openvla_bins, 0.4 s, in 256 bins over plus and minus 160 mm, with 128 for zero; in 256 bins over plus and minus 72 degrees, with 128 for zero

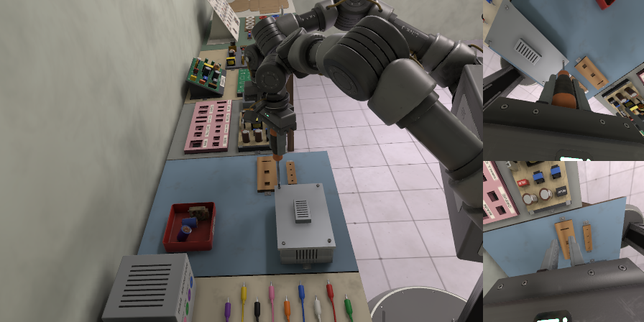R 74 -141 1172, 9 79 61, 100 -5 -8, 20. L 94 -37 958, 10 79 61, -48 -50 72, 29. Camera 782, -10 -79 -61

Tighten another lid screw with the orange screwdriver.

128 128 128 128 128 128 46 129 128 128 137 199 183 1
